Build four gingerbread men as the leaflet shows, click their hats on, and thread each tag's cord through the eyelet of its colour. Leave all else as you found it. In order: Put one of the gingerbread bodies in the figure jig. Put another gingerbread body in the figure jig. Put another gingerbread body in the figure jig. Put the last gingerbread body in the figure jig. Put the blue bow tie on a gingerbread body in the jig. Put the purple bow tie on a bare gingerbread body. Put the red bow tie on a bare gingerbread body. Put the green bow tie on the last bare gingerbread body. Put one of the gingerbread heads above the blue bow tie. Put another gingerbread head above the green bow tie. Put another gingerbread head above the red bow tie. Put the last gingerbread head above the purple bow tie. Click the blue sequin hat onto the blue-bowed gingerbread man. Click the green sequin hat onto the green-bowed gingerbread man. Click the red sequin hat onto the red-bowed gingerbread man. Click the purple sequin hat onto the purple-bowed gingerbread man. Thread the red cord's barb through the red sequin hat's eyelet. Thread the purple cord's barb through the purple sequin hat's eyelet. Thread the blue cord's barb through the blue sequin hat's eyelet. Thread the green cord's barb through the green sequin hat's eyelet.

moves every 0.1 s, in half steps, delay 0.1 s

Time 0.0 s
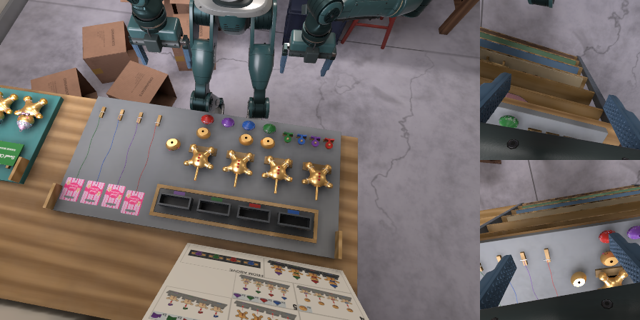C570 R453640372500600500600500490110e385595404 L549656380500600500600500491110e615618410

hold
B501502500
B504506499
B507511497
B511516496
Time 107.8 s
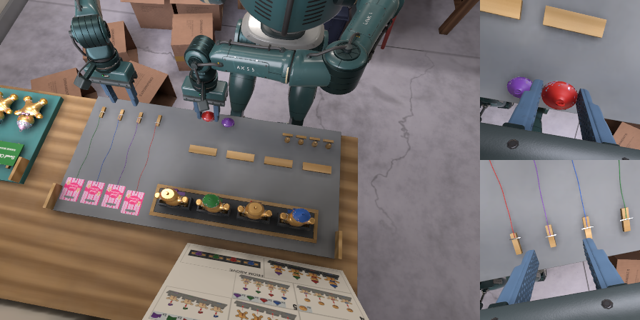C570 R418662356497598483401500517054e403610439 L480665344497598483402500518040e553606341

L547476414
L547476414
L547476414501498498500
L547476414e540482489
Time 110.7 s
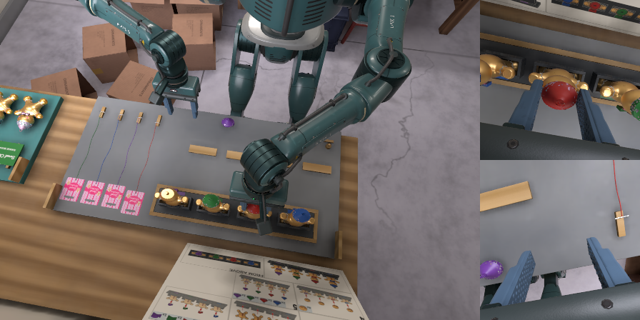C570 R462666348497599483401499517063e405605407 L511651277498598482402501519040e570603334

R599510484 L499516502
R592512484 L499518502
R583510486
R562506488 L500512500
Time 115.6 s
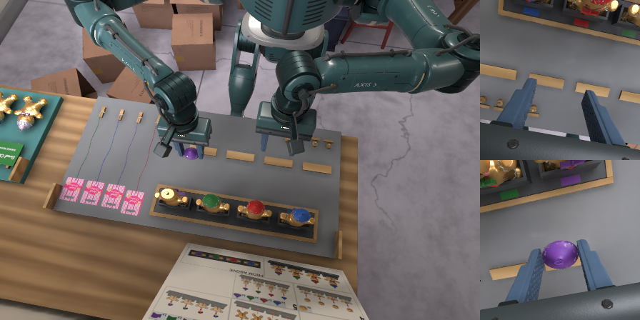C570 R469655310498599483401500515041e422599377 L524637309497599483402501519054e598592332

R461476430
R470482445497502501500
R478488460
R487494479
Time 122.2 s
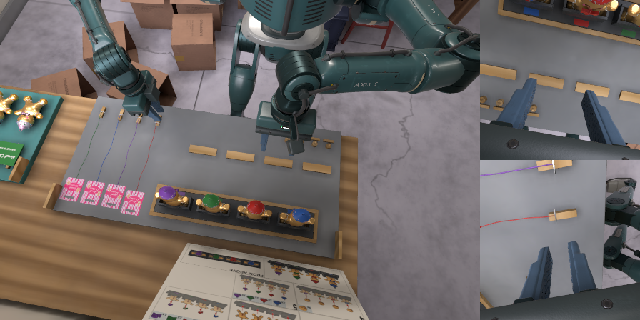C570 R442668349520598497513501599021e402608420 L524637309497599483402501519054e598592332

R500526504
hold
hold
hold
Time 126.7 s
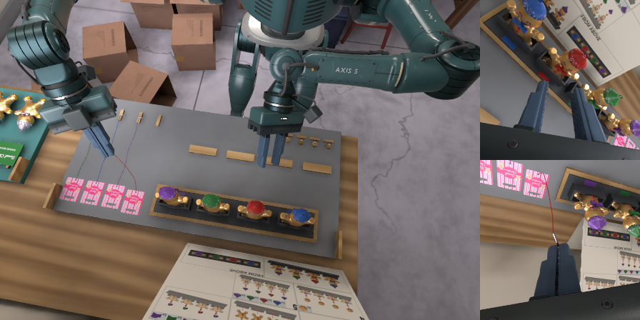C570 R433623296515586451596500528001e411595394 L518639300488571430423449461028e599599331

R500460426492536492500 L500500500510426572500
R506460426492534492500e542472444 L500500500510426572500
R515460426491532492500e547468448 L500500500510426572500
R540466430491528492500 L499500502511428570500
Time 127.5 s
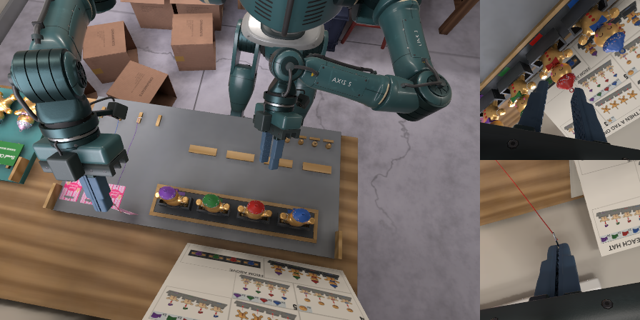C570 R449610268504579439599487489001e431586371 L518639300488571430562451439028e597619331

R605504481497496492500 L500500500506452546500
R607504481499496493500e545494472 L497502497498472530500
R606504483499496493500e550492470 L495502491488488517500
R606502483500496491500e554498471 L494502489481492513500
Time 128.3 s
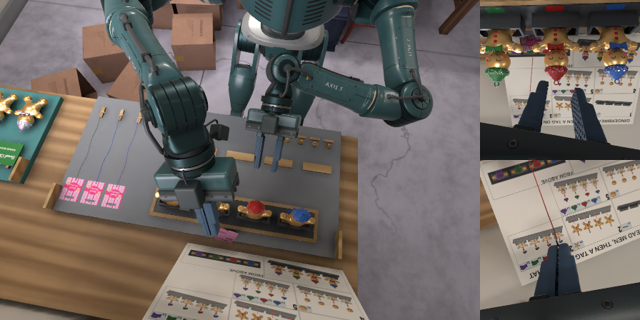C570 R496612259517577439597475494001e455586357 L516639296486552416594482472028e597628332

R561578505521498492500 L491502485473492521500
R534596513527500492500 L489504486471494520500
R515600520528500495500 L489502484471494520500
R506592522527500494500 L490504478476496520500
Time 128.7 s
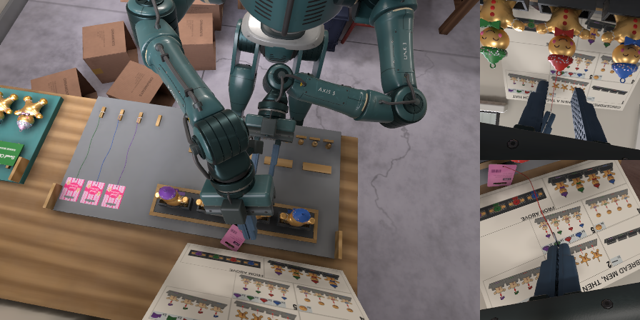C570 R507627260522584450595471492001e462592353 L515640293484533407598491480028e597632334

R504576521524498495500 L490504469480496515500
R503554523519500497500 L493504462488498508500
R503534523514500498500e498508499 L493504462e497494497
R500516515 L497502477499500502500
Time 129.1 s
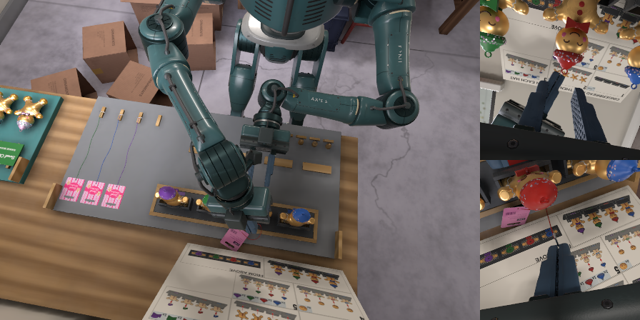C570 R508644265525591466594469486001e464601352 L512641287484518403599499484028e596636335

R500502504502500501500 L499500493
R500500500502500501500
R500500500
hold
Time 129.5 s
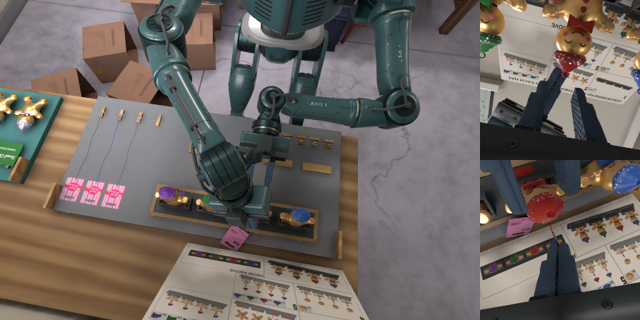C570 R508646267525592470594469485001e464601352 L512641284484517403599500484028e595635334

hold
hold
hold
hold
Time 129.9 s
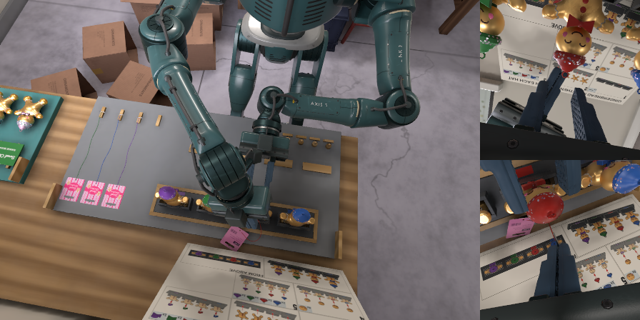C570 R508646267525592470594469485001e464601352 L512641284484517403599500484028e595635334

hold
R502500505 L502506495500500500486
R506502511503502499500 L503510488
R505502513 L502510486
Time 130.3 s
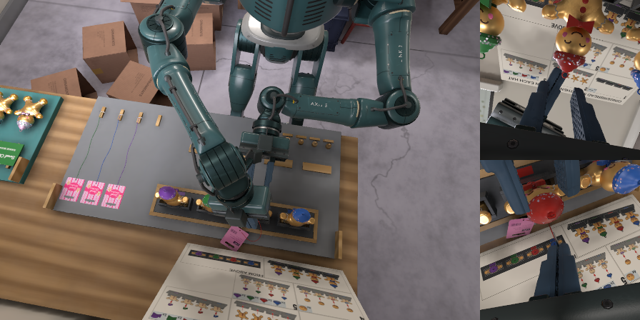C570 R509646267525592470594469485001e463601352 L512641283484517403599500484022e596635334

R505502513503502499500 L502508486
R503500512 L501504487
R501500512 L500502491
R502500510 L498500490
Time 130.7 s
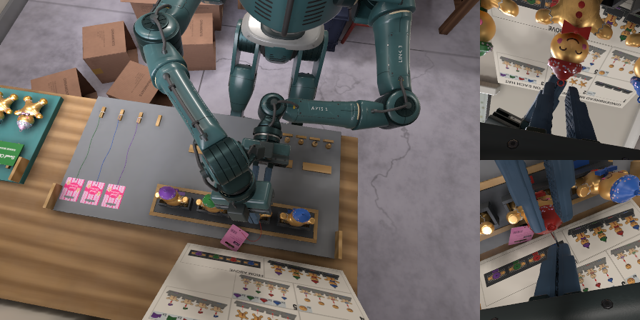C570 R510646270526592471594469483001e460600353 L512643280484517403599500484014e596636335

R502502510 L497500492
R502502510 L500500496
R500500509
R500500511
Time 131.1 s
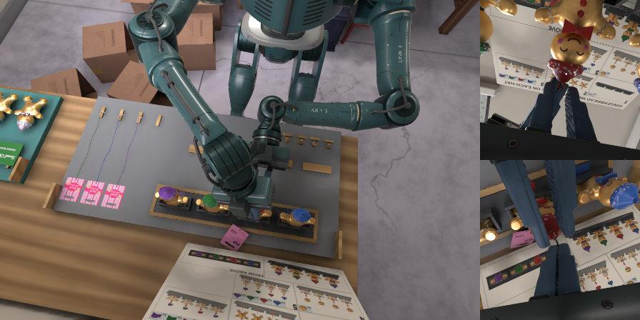C570 R510646272526592471594469483001e458600353 L512643279484517403599500484014e596636335

R501500512
hold
hold
hold
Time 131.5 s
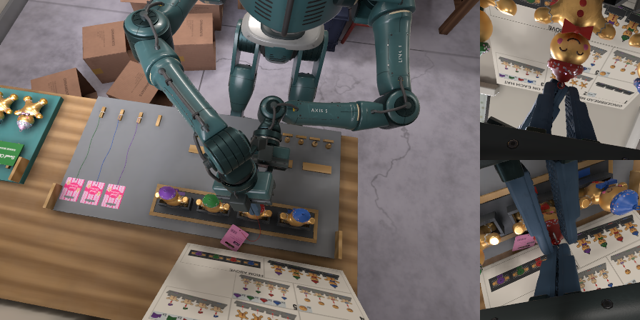C570 R510646274526592471594469483001e456600354 L512643279484517403599500484014e596636335

L500500500500500500486
hold
hold
hold
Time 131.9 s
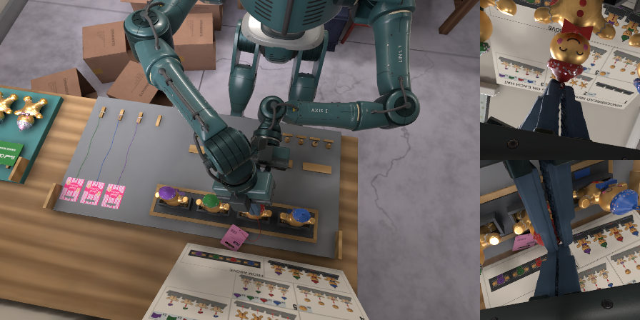C570 R510646274526592471594469483001e457600354 L512643278484517403599500484002e596636335

hold
hold
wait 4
R502500501500500500513
hold
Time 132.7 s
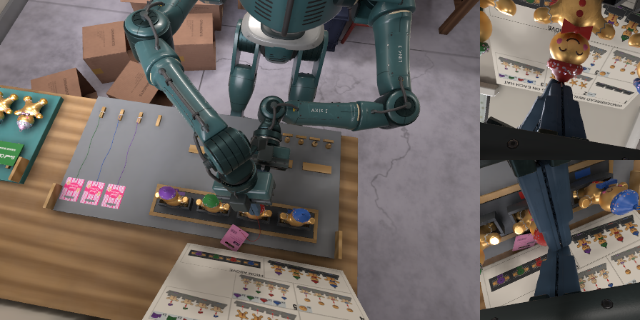C570 R510646274525592471594469483000e457600354 L512643278484517403599500484001e596636335

hold
hold
hold
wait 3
R498494495 L499500502
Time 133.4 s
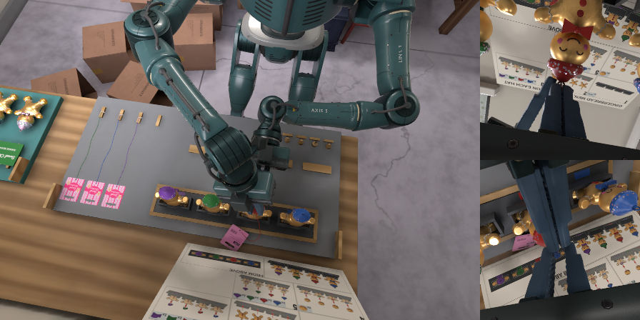C570 R511646274525592471594469483014e457600354 L512643279484517403599500484001e596636335

R497484488 L501500507
R499466487 L502500510
R500450491 L502500510
R486440498 L501500512
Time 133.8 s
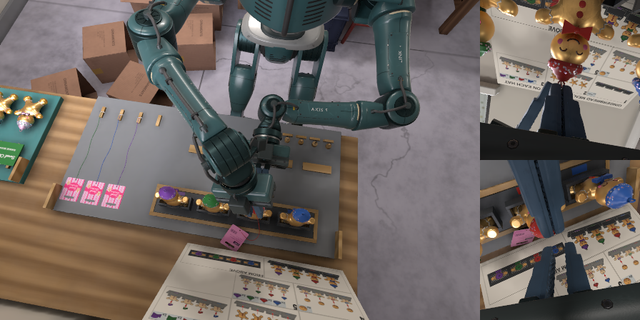C570 R510643272526592471594469483014e459598353 L512643280484517403599500483001e596636335

R463434504e487464510 L501498512
R435446509e461470518 L501498512
R410474515e434488526 L502498514
R396496518 L501498512
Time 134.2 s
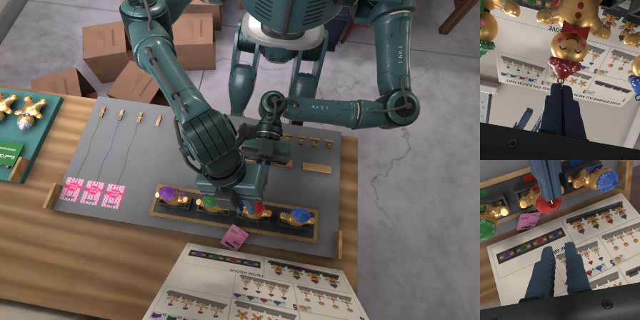C570 R502629273525592471594469483014e456592355 L513643282484517403599500483001e596636335

R392500516
R394502517
R394502517
R394500517e451500533
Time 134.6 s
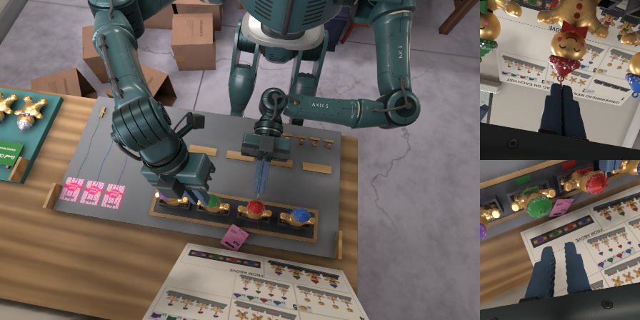C570 R476629278526592471594469483014e437594364 L513643284484517403599500483001e597636335

R394500517
R394502521499498502500
R398508527499492502500
R409514538498484504507
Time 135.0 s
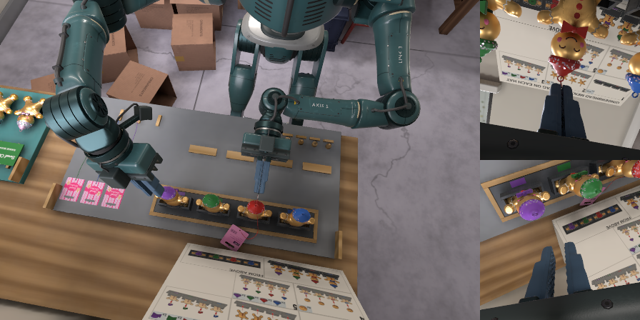C570 R456629282526592471594469484014e429595370 L513643284484517403599500483001e597637335

R425524550498474505500
R448528558497468507500e453514547
R472530560497464507500e459512549
R486532557497464507500e465516544
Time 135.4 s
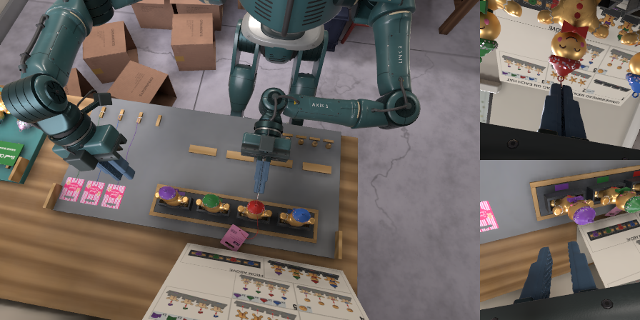C570 R439634292527593474596472502021e419599380 L513643284484517403599500483001e597636335

R488532556497464507500e469514545
R488530556497464507500e472514544
R490532557497464507500
R488532556497464507500
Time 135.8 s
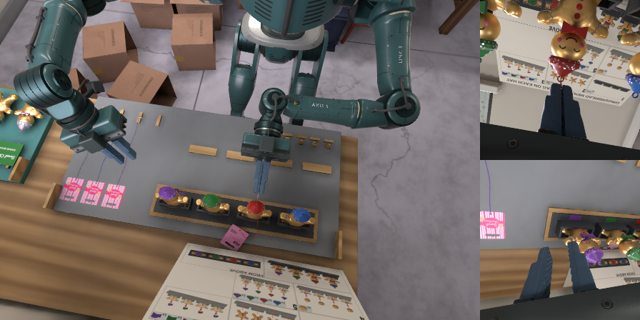C570 R436641305528594479593478530021e412602390 L513643284484517403599500483001e597636335

R488532556497464507500
R488530556498464505500
R488530556498464505500
R488532556497464507500
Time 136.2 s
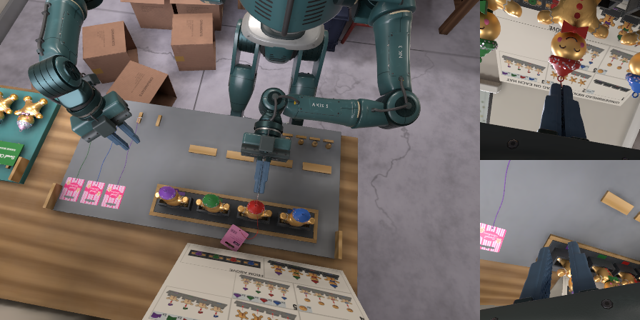C570 R434648319529595485580485558021e406606402 L513643284484517403599500483001e597636335

R488532556497464507500
R488532556497464507500
R488532556497464507500
R488532556497466507500
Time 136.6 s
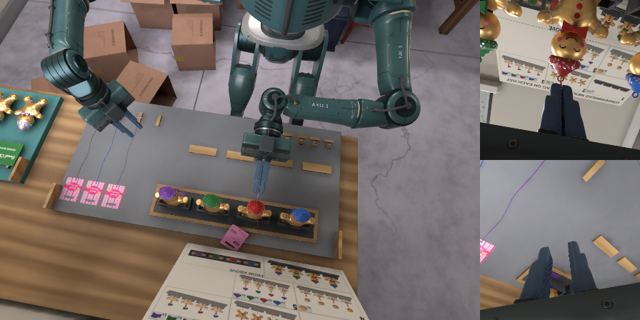C570 R432655330527596489565490576021e404608410 L513643284484517403599500483001e597636335

R488530556497464507500
R488532556497464507500
R488532556497464507500
R487530553498466505500
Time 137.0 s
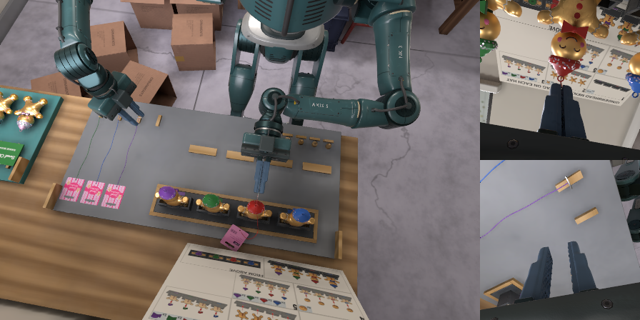C570 R429662343524597493542496591021e402610420 L513643284484517403599500483001e597636335

R486530551496468505500
R491534540496474505500
R497540521498486504500
R499534506
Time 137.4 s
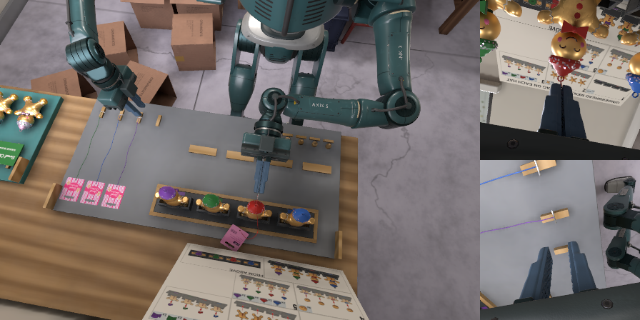C570 R427669354521598496519500598021e402610430 L513643284484517403599500483001e597636335

R499516502
hold
hold
hold
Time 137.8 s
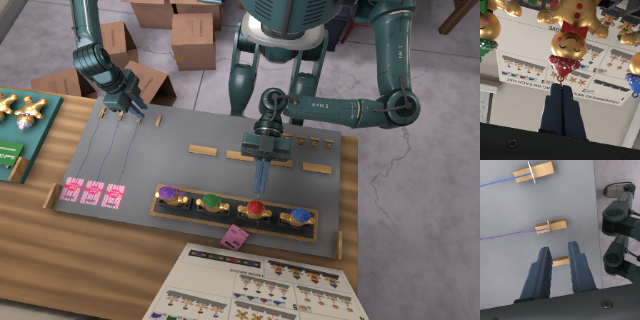C570 R427673355520598496517500598021e402611430 L513643284484517403599500484001e597636335

R499502497500500500493
R498510495500498500500
R495520491500496500500
R495522491
R497518497
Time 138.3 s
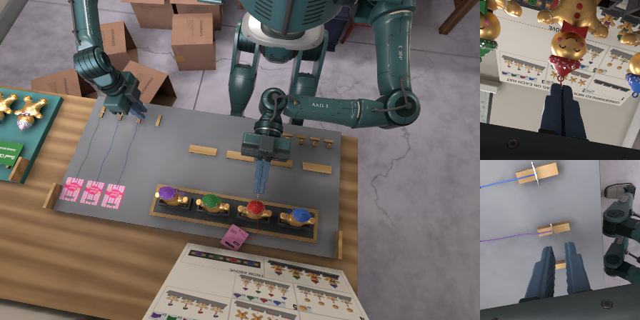C570 R426676353520598497516500599014e402611429 L513643284484517403599500484001e597636335

R500516500
R500514500
R501508498
hold
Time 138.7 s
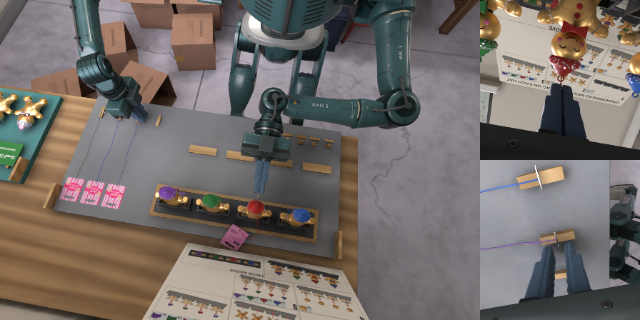C570 R426679353520598497516500599014e402612428 L513643284484517403599500483001e597636335

R500500500
R499500502500500500487
hold
R500500500
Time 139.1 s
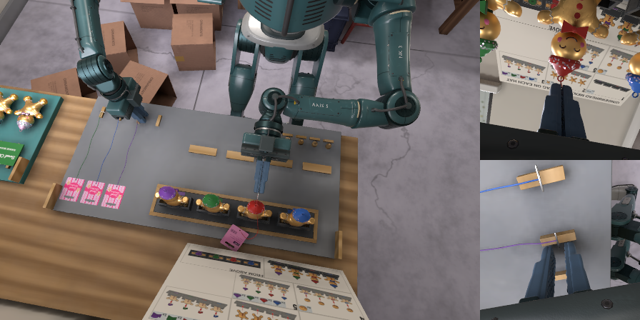C570 R426680353520598497516500599009e402612428 L513643284484517403599500483001e597636335

hold
R500498500
R500484500
R500470500
